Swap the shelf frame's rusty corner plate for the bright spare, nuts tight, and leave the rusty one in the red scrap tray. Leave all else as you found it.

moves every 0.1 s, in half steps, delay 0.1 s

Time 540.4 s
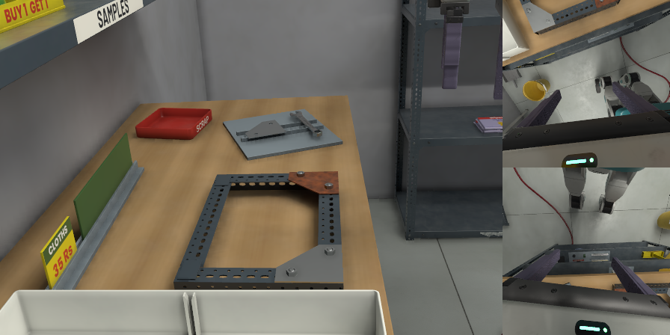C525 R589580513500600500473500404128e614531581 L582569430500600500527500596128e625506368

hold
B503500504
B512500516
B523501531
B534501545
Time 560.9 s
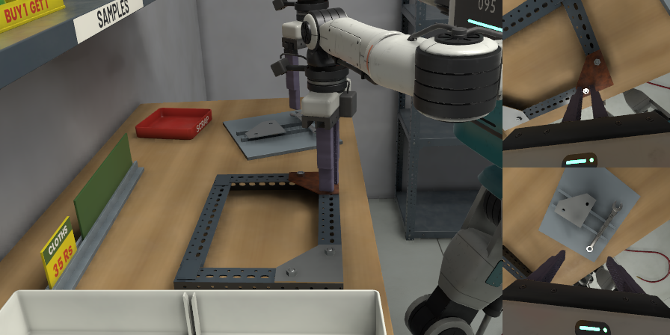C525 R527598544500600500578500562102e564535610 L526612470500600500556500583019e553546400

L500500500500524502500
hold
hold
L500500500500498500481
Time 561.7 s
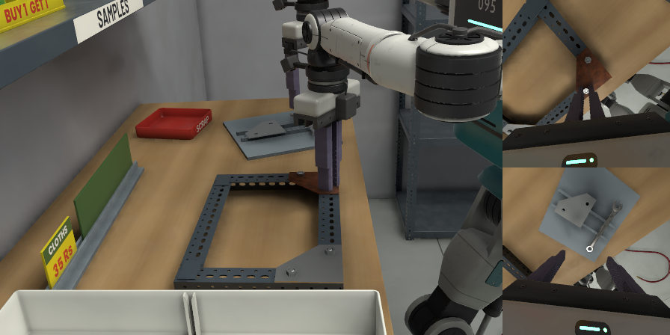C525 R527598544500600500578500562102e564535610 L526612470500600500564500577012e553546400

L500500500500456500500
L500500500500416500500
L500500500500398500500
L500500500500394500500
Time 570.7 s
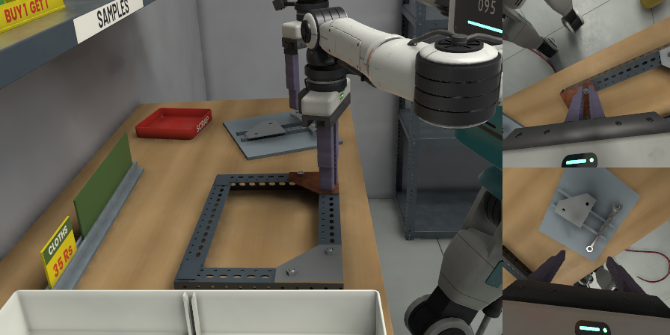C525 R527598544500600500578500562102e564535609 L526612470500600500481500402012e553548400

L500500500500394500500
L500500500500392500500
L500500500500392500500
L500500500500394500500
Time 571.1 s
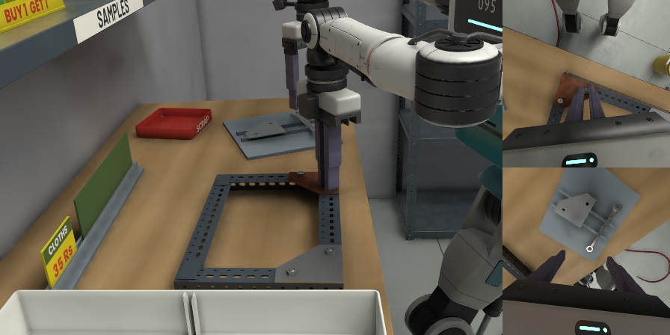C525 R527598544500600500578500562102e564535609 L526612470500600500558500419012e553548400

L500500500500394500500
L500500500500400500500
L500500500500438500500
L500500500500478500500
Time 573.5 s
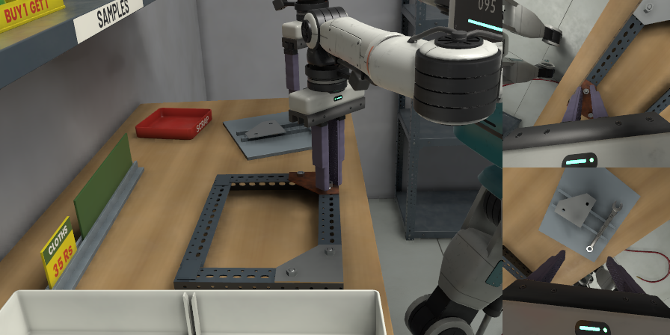C525 R527598544500600500578500562102e564535609 L526612470500600500414500449019e553547400

L500500500500614498500
L500500500500614498500
L500500500500616500500
L500500500500616500500
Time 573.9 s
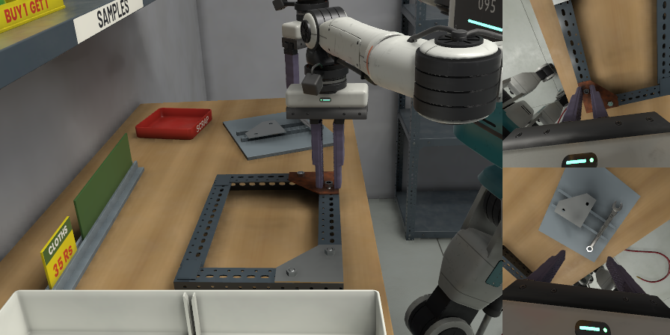C525 R527598544500600500578500562102e564535609 L526612470500600500405500532019e553547400

L500500500500616500500
L500500500500616500500
L500500500500616500500
L500500500500616500500
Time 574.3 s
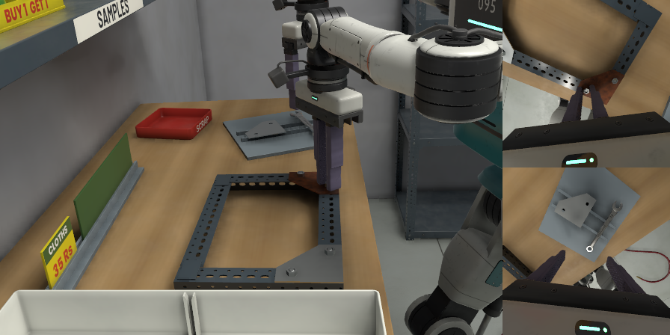C525 R527598544500600500578500562102e564535610 L526612470500600500464500593019e553547400

L500500500500616500500
L500500500498616500500
L500500500498608500500
L500500500500566500500
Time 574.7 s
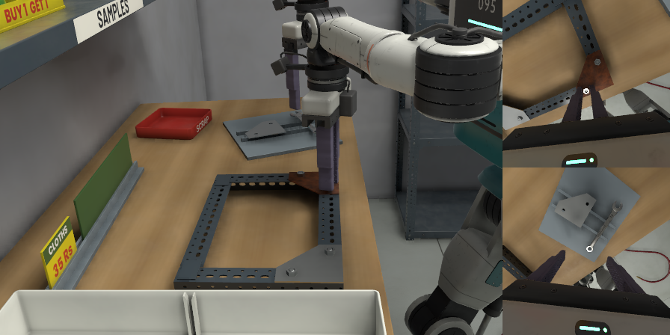C525 R527598544500600500578500562102e564535610 L526612470500600500548500588019e553546400

L500500500500524500500
hold
hold
L500500500500498500481
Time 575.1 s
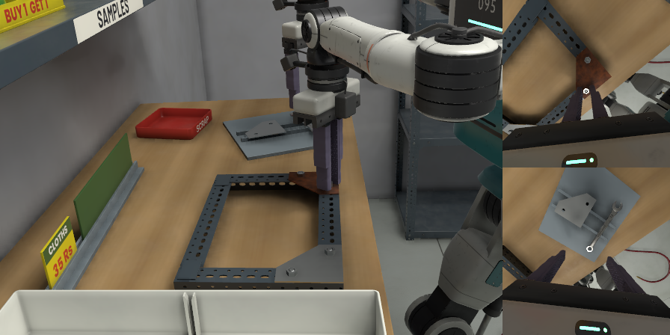C525 R527598544500600500578500562102e564535610 L526612470500600500565500576019e553546400

hold
hold
hold
hold
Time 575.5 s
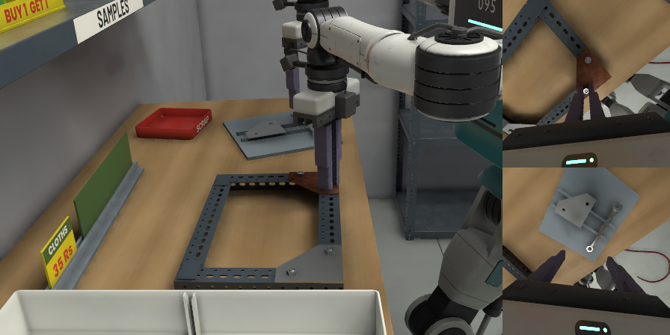C525 R527598544500600500578500562102e564535610 L526612470500600500564500577012e553546400

hold
L500500500500492500500
L500500500500456500500
L500500500500416500500
L500500500500398500500
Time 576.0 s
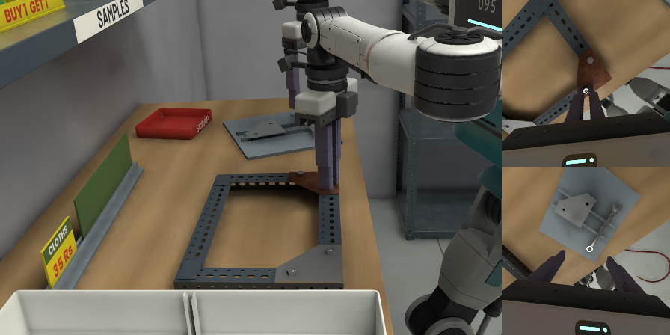C525 R527598544500600500578500562102e564535610 L526612470500600500553500585012e553546400

L500500500500394500500
L500500500500394500500
L500500500500394500500
L500500500500394500500
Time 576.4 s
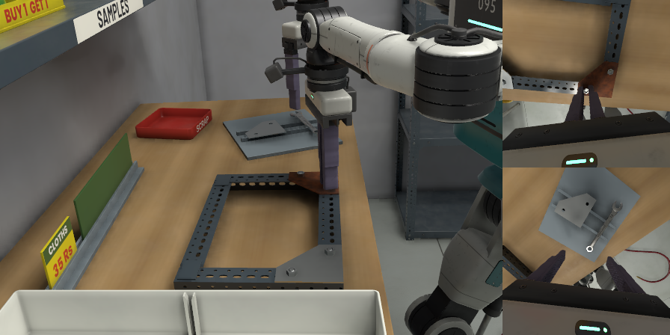C525 R527598544500600500578500562102e564535610 L526612470500600500477500597012e553547400

L500500500500394500500
L500500500500394502500
L500500500500394502500
L500500500500394500500
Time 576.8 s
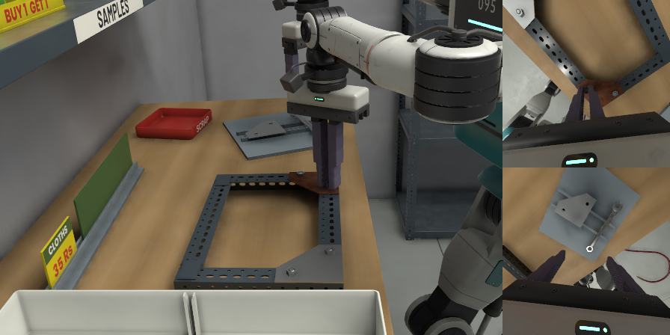C525 R527598544500600500578500562102e564535609 L526612470500600500414500551012e553547400

L500500500500394500500
L500500500500394500500
L500500500500394500500
L500500500500394500500
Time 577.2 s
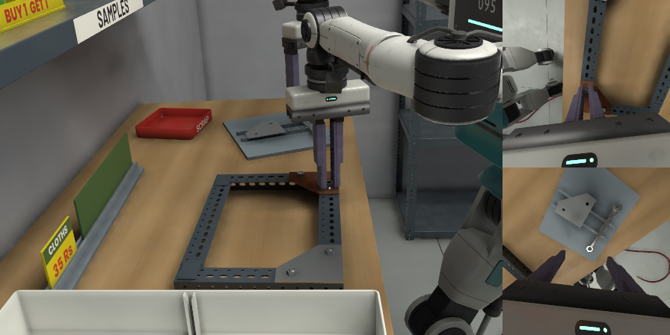C525 R527598544500600500578500562102e564535610 L526612470500600500403500474012e553547400

L500500500500394500500
L500500500500394500500
L500500500500394502500e500494498
L500500500500394502500
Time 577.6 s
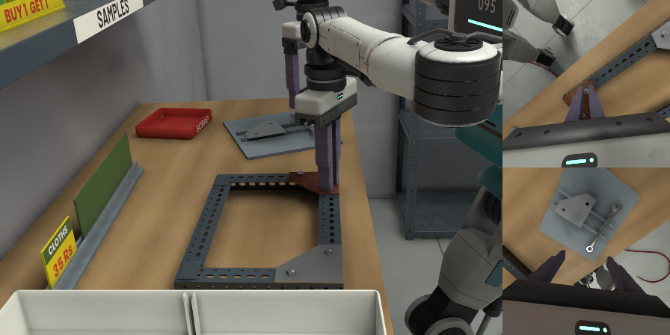C525 R527598544500600500578500562102e564535609 L526611470500600500451500413012e553548400

L500500500500394500500
L500500500500394500500
L500500500500394500500
L500498500500394500500
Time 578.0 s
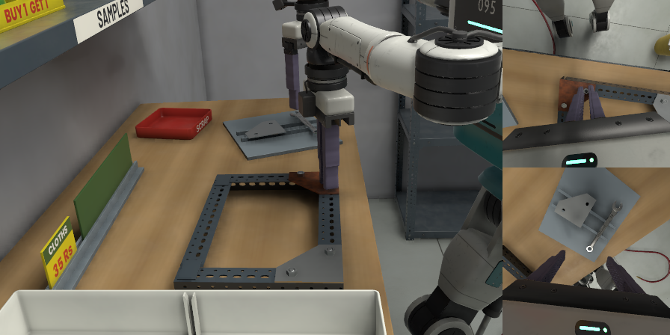C525 R527598544500600500578500562102e564536609 L526611470500600500529500404012e553547400

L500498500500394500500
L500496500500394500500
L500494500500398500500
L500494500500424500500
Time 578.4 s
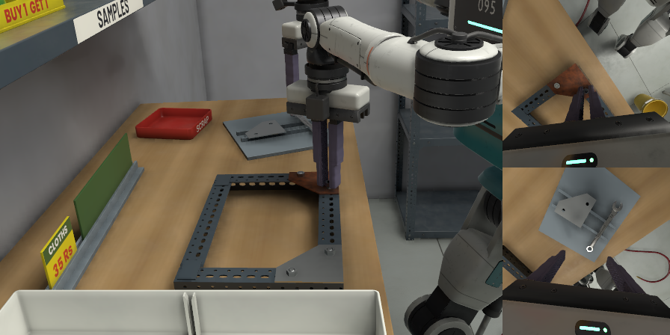C525 R527598544500600500578500562102e564536609 L526611470500600500589500454012e553548400

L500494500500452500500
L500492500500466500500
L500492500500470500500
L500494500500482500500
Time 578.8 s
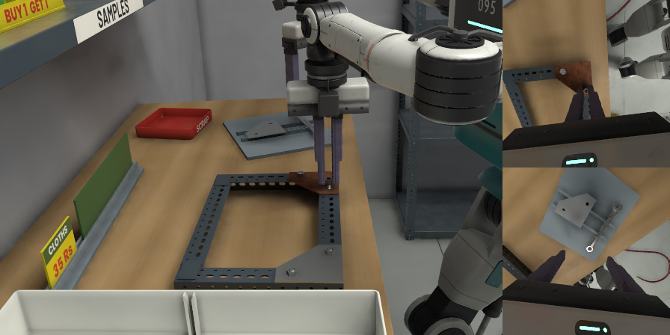C525 R527598544500600500578500562102e564536609 L526610470500600500600500496013e553547400

hold
hold
hold
hold
L490500497500524500500
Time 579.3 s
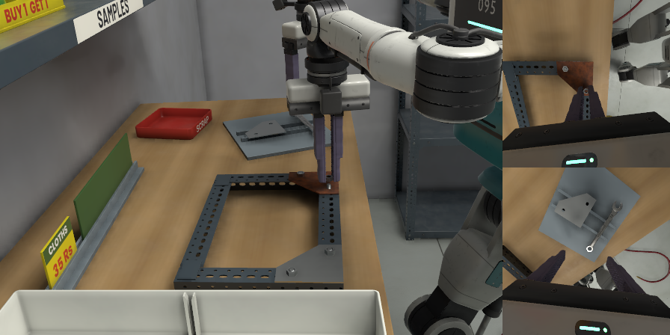C525 R527598544500600500578500562102e564536609 L526609470500600500600500504012e553547400

L479500494500552500500
L467500492500576500500
L459500492500594500500
L457498491500604502500
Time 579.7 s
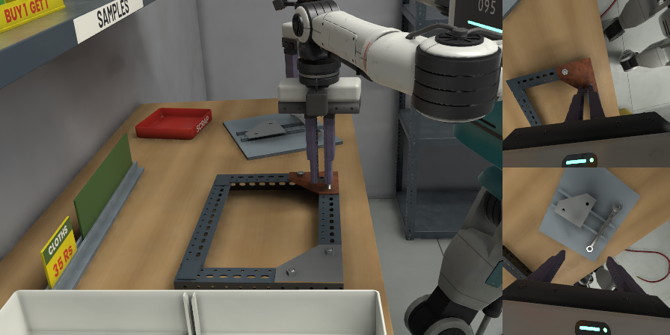C525 R527598544500600500578500562102e564536609 L521609469501600500592500461012e553546401

L455498489500606502500
L455498489500606502500
L457500489500608500500
L461508492500608500500
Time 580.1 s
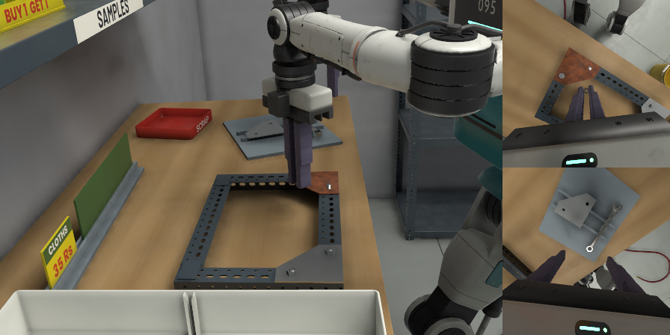C525 R527598544500600500578500562102e564536609 L512609466500600500546500411012e552546403

L469518493500606502500
L482536496500606502500
L494548497500604500500
L498546500500586500500
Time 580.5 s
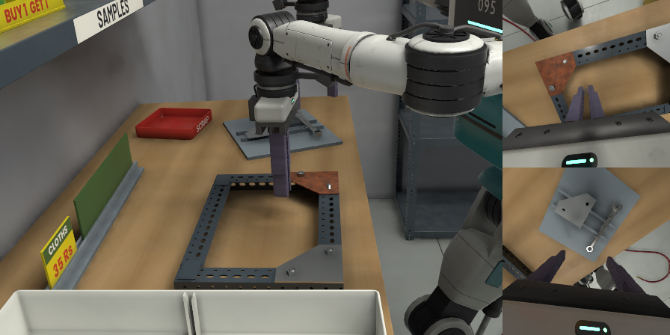C525 R527598544500600500578500562102e564536609 L506613465500600500468500405012e552547406

L500536500502564500500
L502524500502534500500
L500516500500512500500
L500508500
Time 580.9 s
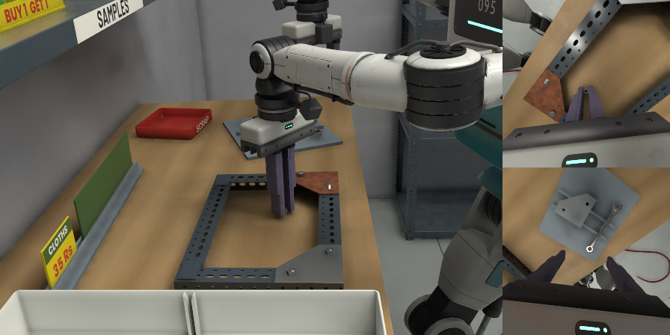C525 R527598544500600500578500562102e564536609 L505621465500600500427500431012e552551405

hold
L500502500
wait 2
L500502500500498500514
hold
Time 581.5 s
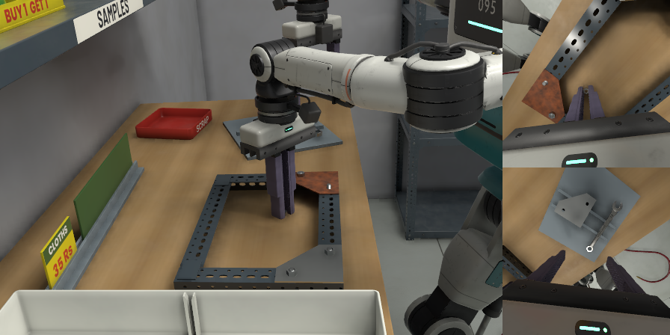C525 R527598544500600500578500562102e564536609 L505622465500600500426500432012e552552406

L500502500500500500500
hold
hold
hold
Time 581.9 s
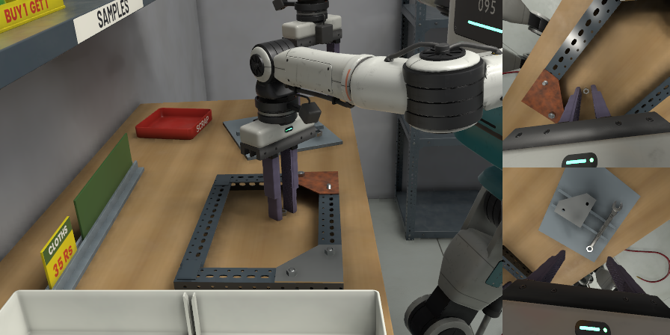C525 R527598544500600500578500562102e564536609 L505622465500600500427500432026e552552406

L500496500
L500486500
L500476500500512500500
L500470500500536500500
L500464502500564500500
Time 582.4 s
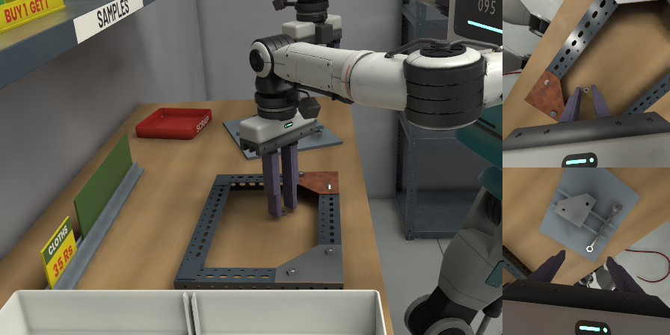C525 R527598544500600500578500562102e564536609 L505619465500600500424500435026e552550405

L500454502500588500500
L503454508500600500500
L510468517500604498500
L515484528500606500500
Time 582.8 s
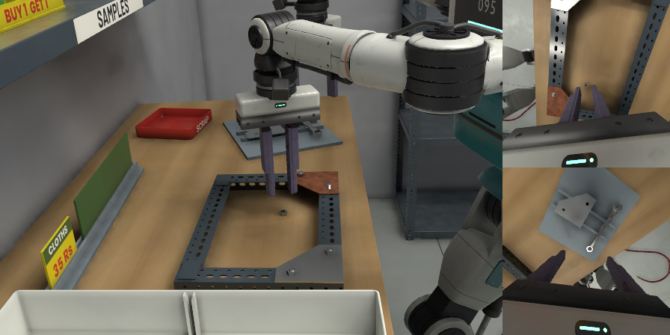C525 R527598544500600500578500562102e564536609 L506610465500600500401500489026e551546406

L518494536500606500500
L520498540500606500500
L520500540500606500500
L520502540500606500500
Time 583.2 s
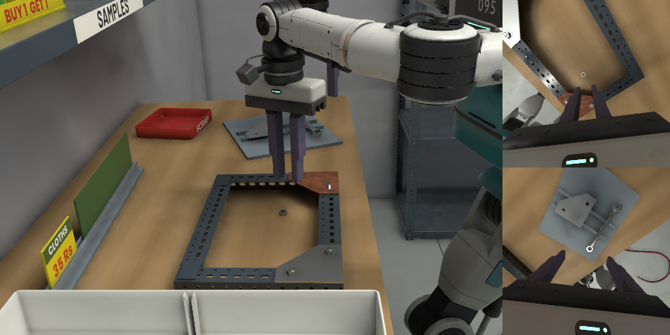C525 R527598544500600500578500562102e564536609 L510608474500600500430500571026e550544411

L520500540500606500500
L518500538500594500500
L515500530500574500500
L510500519500548500500
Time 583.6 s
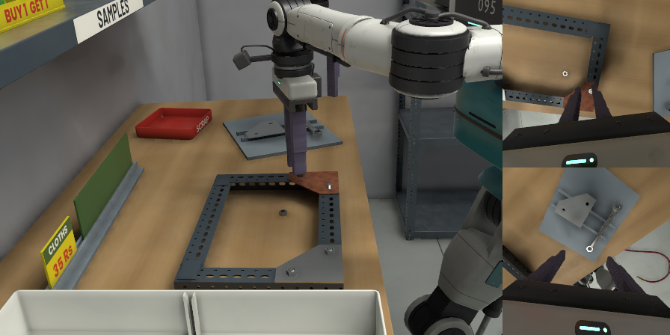C525 R527598544500600500578500562102e564536609 L513608481500600500489500599026e550544415

L503500506500522500500
hold
hold
L500500500
